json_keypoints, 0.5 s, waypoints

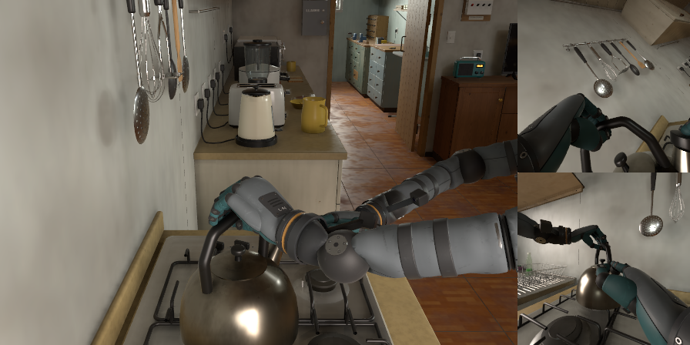R 334 378 124, -27 78 -57, 53 61 58, 42, tips 51 86 77, 26 139 103, 5 147 108, -9 38 58, -20 38 55. L 405 542 249, 82 -1 -58, -58 0 -82, 0, tips 15 -38 123, 22 -51 126, 4 -45 122, -12 -45 121, -28 -49 109. Camera -89 971 561, 67 -66 -35, -70 -71 0
{"right": {"points": [367.1, 284.5, 192.7, 317.9, 358.7, 106.5, 350.7, 396.5, 142.4], "thumb": [50.8, 86.1, 76.9], "index": [25.8, 138.7, 102.8], "middle": [4.8, 146.6, 108.3], "ring": [-9.4, 37.9, 58.3], "little": [-20.1, 38.4, 54.7]}, "left": {"points": [307.2, 543.0, 317.8, 399.6, 542.0, 240.5, 411.1, 542.0, 256.9], "thumb": [14.9, -38.3, 123.1], "index": [21.8, -51.2, 125.9], "middle": [3.9, -44.9, 121.7], "ring": [-12.0, -45.3, 121.4], "little": [-28.1, -48.5, 108.8]}}

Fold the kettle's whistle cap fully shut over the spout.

{"right": {"points": [369.7, 276.8, 199.0, 320.9, 351.4, 113.4, 352.3, 387.8, 147.5], "thumb": [50.9, 86.9, 77.0], "index": [25.8, 139.0, 102.3], "middle": [2.0, 140.5, 112.8], "ring": [-10.3, 37.5, 59.0], "little": [-19.8, 38.6, 54.6]}, "left": {"points": [306.6, 543.2, 318.0, 398.9, 542.2, 240.6, 410.6, 542.1, 257.2], "thumb": [21.4, -72.3, 106.0], "index": [18.3, -28.1, 114.8], "middle": [4.3, -42.8, 120.5], "ring": [-11.7, -44.1, 120.7], "little": [-27.2, -47.7, 108.9]}}
